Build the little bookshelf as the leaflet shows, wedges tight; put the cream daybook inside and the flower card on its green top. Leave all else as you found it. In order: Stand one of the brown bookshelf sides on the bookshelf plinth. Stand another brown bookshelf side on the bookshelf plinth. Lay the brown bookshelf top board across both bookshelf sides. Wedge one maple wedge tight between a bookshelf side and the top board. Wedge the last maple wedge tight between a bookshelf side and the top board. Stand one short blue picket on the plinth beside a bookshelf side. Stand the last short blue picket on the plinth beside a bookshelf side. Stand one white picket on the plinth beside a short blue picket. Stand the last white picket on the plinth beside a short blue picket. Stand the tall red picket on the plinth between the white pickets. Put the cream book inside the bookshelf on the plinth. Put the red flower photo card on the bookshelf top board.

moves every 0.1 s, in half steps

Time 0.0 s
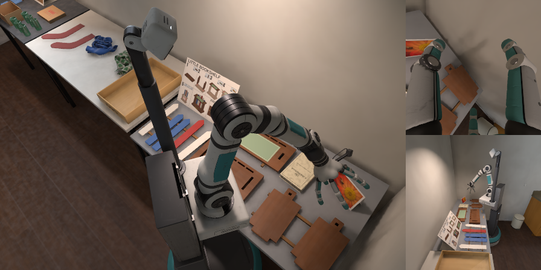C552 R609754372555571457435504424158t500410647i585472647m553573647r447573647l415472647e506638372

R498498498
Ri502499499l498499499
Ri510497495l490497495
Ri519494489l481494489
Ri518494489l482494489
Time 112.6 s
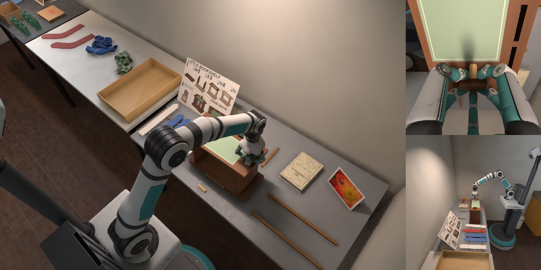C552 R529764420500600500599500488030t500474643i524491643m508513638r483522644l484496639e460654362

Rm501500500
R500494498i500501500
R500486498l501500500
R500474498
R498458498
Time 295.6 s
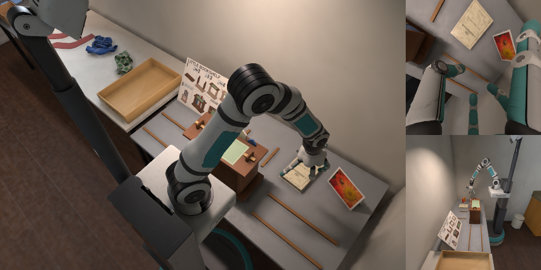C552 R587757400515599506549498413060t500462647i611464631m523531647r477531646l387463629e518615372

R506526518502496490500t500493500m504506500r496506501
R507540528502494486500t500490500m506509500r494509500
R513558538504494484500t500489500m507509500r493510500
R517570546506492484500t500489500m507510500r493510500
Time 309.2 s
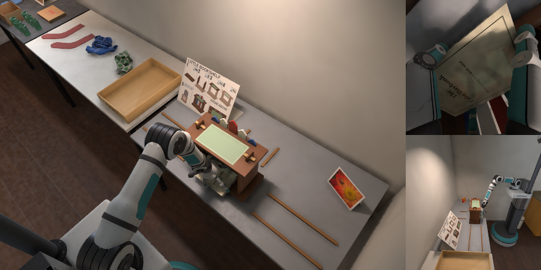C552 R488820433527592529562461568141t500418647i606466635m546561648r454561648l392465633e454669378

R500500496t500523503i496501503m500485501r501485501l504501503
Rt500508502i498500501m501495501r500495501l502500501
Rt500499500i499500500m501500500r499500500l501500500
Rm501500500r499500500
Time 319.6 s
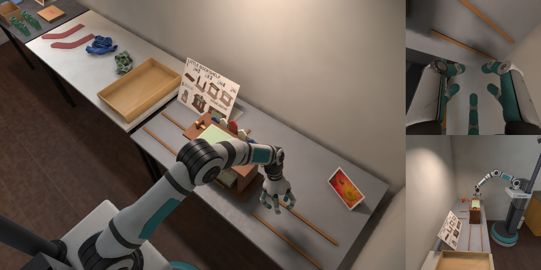C552 R553779370515591462534459415061t500461647i537488646m523531646r478532646l463488646e482653348

hold
R498498498
hold
B502499500
B507498500
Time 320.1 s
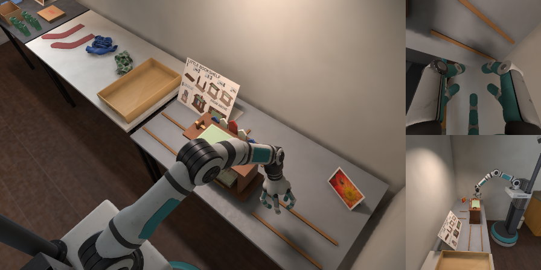C552 R553778370515591462534459415061t500461647i537488646m523531646r478532646l463488646e483653348

B513497500
B519495500
B524493500
B529492500
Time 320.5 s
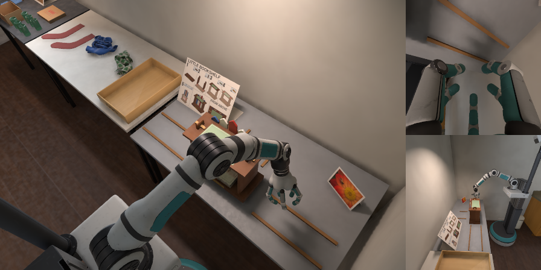C552 R561779375515591462534459415061t500461647i537488646m523531646r478532646l463488646e490653353

B533491500
B537490500
B541489500
B544488500
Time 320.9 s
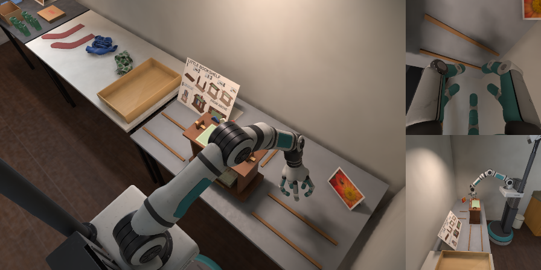C552 R576779384515591462534459415061t500461647i537488646m523531646r478532646l463488646e504653361

B545487500
B547487500
B548487500
B548487500
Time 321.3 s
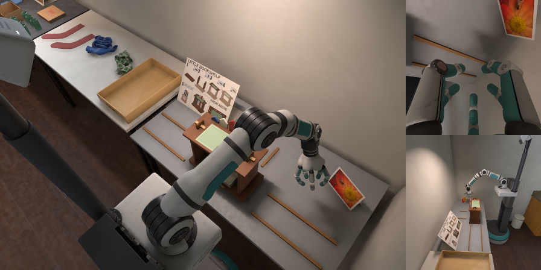C552 R595779396515591462534459415061t500461647i537488646m523531646r478532646l463488646e522653373

B548487500
B547487500
B545488500
B542489500
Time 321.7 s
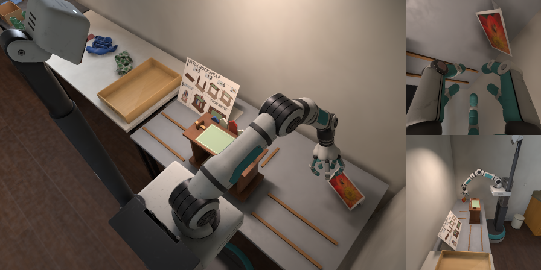C552 R613779407515591462534459415061t500461647i537488646m523531646r478532646l463488646e540653384

B539489500
B536490500
B532491500
B527493500
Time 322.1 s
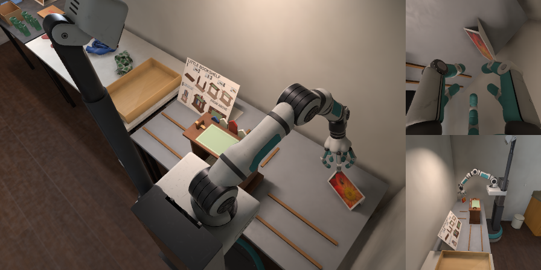C552 R626779415515591462534459415061t500461647i537488646m523531646r478532646l463488646e554653392

B522494500
B517495500
B511497500
B505499500
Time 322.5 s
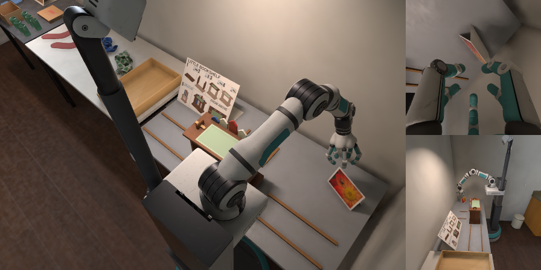C552 R632779419515591462534459415061t500461647i537488646m523531646r478532646l463488646e561653397

hold
hold
hold
hold
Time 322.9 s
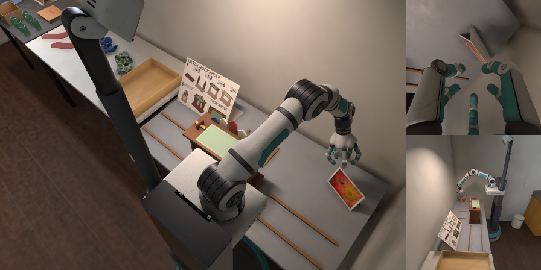C552 R632778419515591462534459415061t500461647i537488646m523531646r478532646l463488646e561653397

R504506502
R506514504
R512528510
R518540516
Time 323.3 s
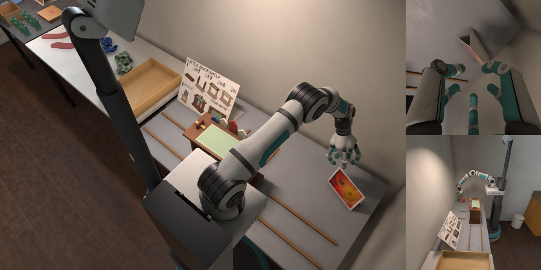C552 R634783421515591462534459415061t500461647i537488646m523531646r478532646l463488646e563657398

R522552520
R522560520
R518560514
R514554506
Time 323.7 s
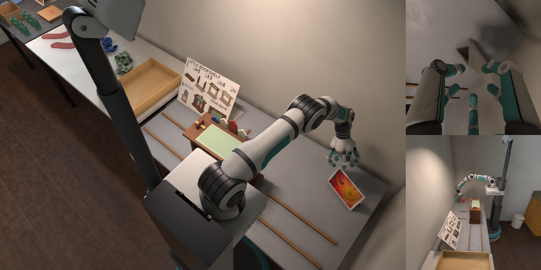C552 R639796425514591462534459415061t500461647i537488646m523531646r478532646l463488646e566673401

R510546498
R504538494
R502524494
R500514494
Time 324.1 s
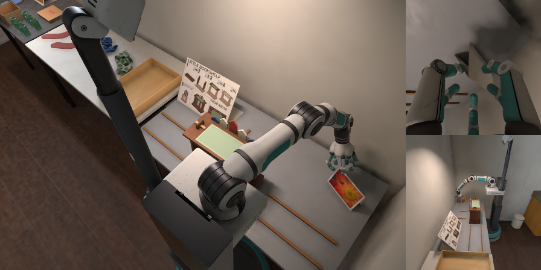C552 R640804424515591462534459415061t500461647i537488646m523531646r478532646l463488646e567682401

hold
hold
hold
hold
R500504496
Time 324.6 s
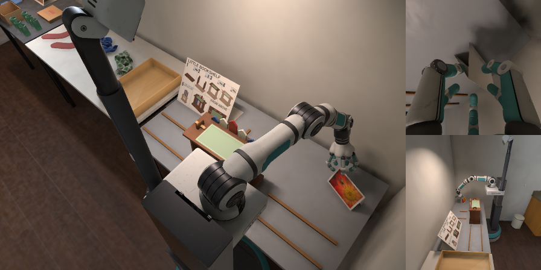C552 R640805424515591462534459415061t500461647i537488646m523531646r478532646l463488646e567682401

R500508494
R500516490
R502524488
R504528486
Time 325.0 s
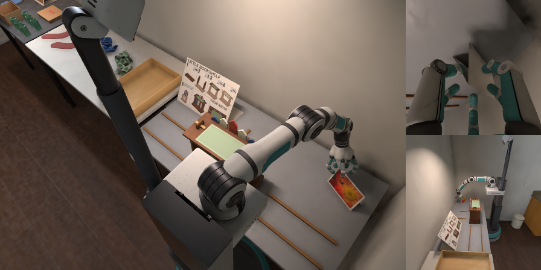C552 R640809422515591462534459415061t500461647i537488646m523531646r478532646l463488646e568685400

R504526486502498498500
R502522488
R500518488
R500512492
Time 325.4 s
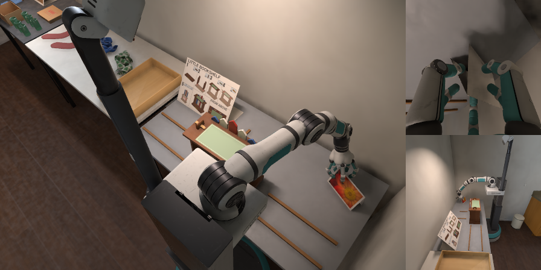C552 R641814420516591463534460415061t500461647i537488646m523531646r478532646l463488646e568689399

R500506496
R500500498
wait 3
Rt500503500i497501500m498498500r501497500l503501500
Rt500507500i494502500m496495500r504494500l506502500
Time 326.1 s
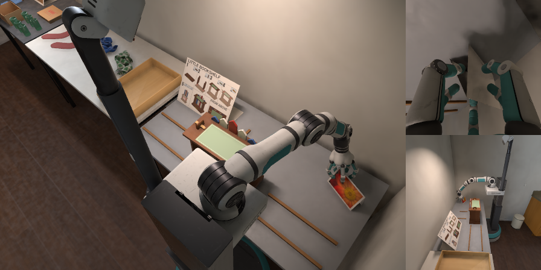C552 R641815420516591463534460415060t500462647i537488646m522531646r478531646l464488646e569690399

Rt500510500i491503500m494492500r505492500l509503500
Rt500511500i489503500m493491500r507491500l511503500
Rt500511500i489503500m493491500r507491500l511503500
Rt500503499i496501499m498497499r503497499l504501499
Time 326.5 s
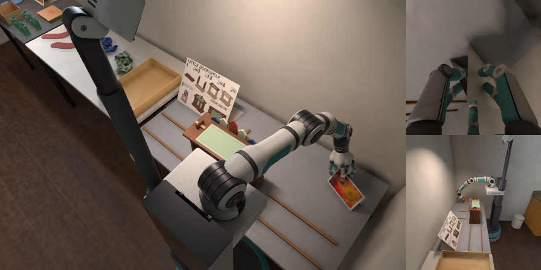C552 R641815420516591463534460415037t500474647i526492647m516522647r484522647l475492647e569690399

Rt500504498i494502497m497495497r504495497l506502497
Rm497496497r503496497
Rt500505499i495502498m496495498r504495498l505502498
hold
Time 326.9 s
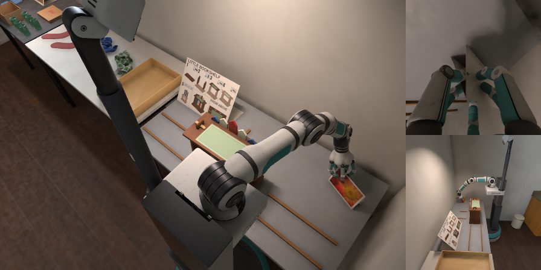C552 R641815420516591463534460415028t500477645i520493644m513518645r487518645l480493644e569690399

Ri498501500l502501500
hold
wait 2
R498494498
R498490498
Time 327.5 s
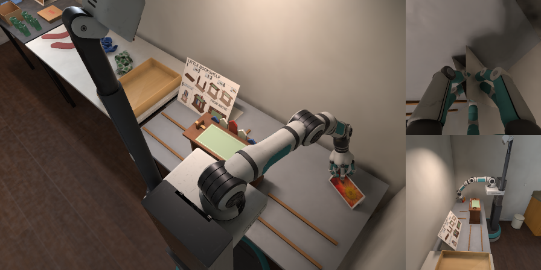C552 R641815420516591463534459415026t500479645i518494644m513517645r487517645l482494644e569689399

R500486498
R500484498
R498484498
R498488498
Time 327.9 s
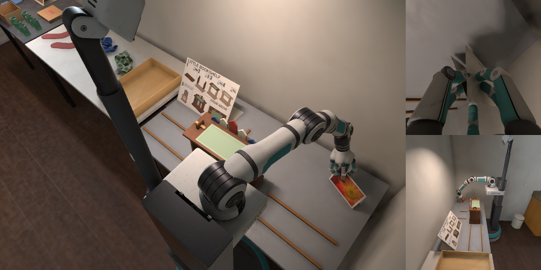C552 R641812420516591463534460415025t500480645i518494644m513516645r487517645l482494644e569687399

R500492498
hold
R498496498
Rm496499499r503499499
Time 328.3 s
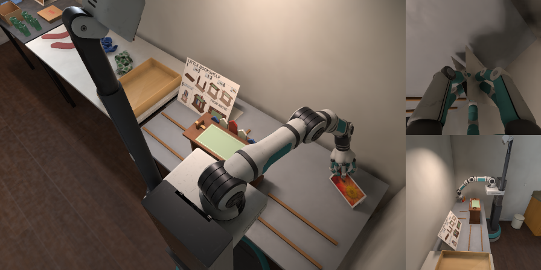C552 R641811420516591463534460415025t500480645i518494644m513516645r487517645l482494644e569686399

hold
hold
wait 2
R500496498
R500494498
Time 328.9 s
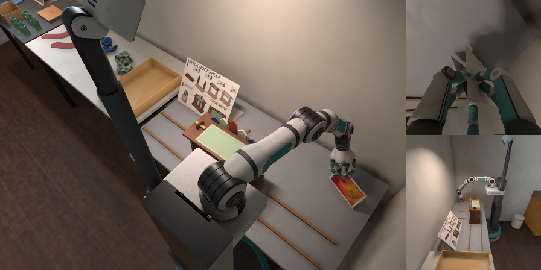C552 R641811420516591463534460415025t500480645i518494644m512517645r487517645l482494644e569686399

R498492498
R498492498
R498492498
R498492498
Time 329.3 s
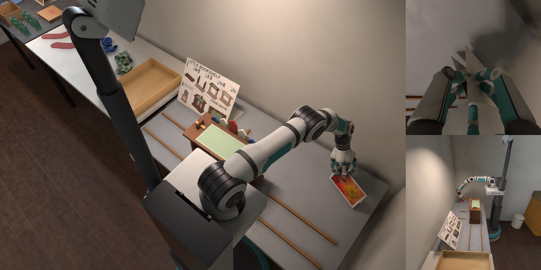C552 R641809420516591463534460415025t500480645i518494644m512517645r487517645l482494644e569684399

R500492498r504499499
R500494498
R498494498
hold
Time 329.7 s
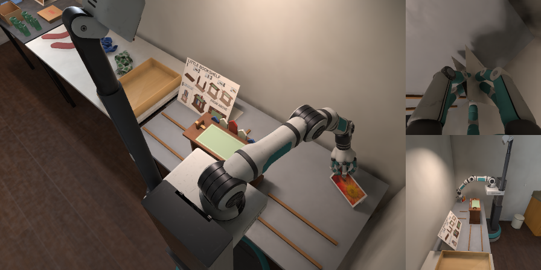C552 R641808420516591463534460415025t500480645i518494644m513517645r487517645l482494644e569683399

hold
hold
R500494498
R498490498
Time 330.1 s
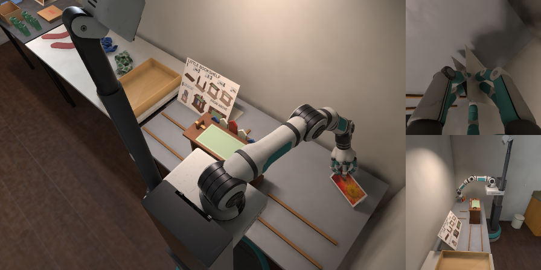C552 R641808420516591463534460415025t500480645i518494644m513517645r487517645l482494644e569683399

R496482500
R492472502
R482460504t500499500r505499498
R472452507500498500500
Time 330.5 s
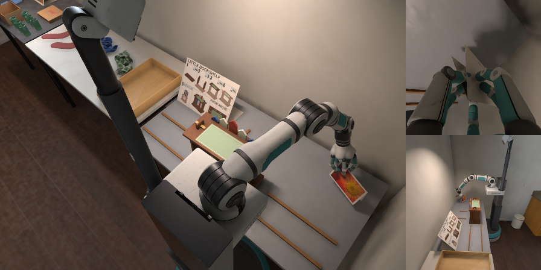C552 R639801421516591463534460415025t500479645i518494644m513517645r488517645l482494644e568677399

R458446511500496500500
R446440515500496500500
R436436517500494502500t500501500m498499499r501498499
R430436517500494502500
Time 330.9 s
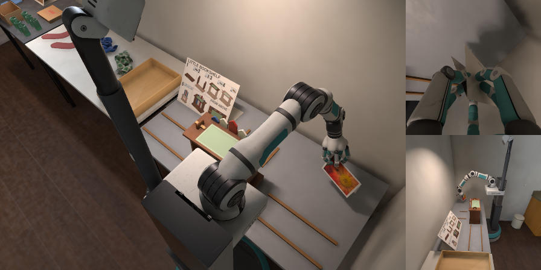C552 R626788424518592464538460417025t500479645i518494644m513516645r487516645l482494644e561660401

R428436517500494500500
R426436517500494500500
R424436516500494502500t500502499i499500500m497498499r504499499l501500500
R424436514500494502500
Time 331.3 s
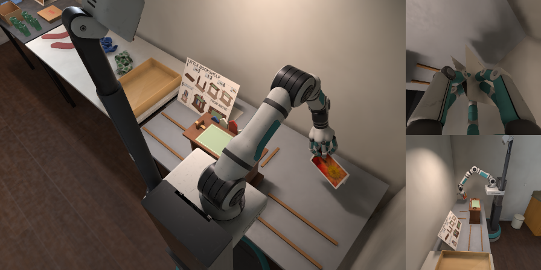C552 R610774428520592465542460419025t500480645i518494644m513516645r487516645l482494644e551643402

R424436512500494502500
R424438510498494502500
R424438510498494502500
R424438508500494502500
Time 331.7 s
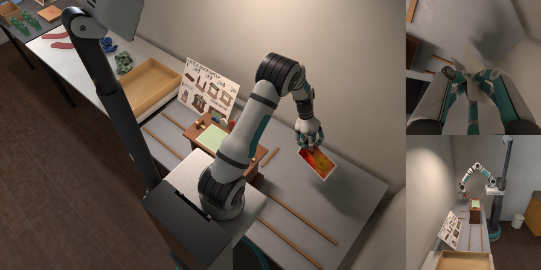C552 R593761432521592466547460421024t500480645i518494644m513516645r488516645l483494644e538629400

R422438506500494502500
R422440506500494500500
R420442504500494500500
R420442502498494502500
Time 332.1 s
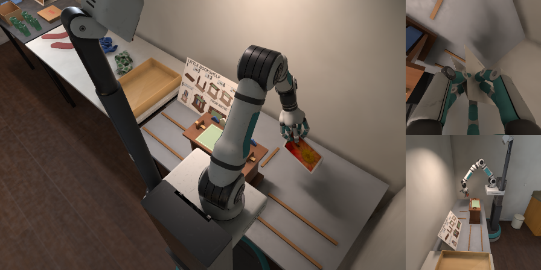C552 R575748433523592467551460424024t500480645i518494644m513516645r488516645l483494644e525618394

R420444500498494502500
R418446498500494502500
R416448496500494502500
R416448494498494500500
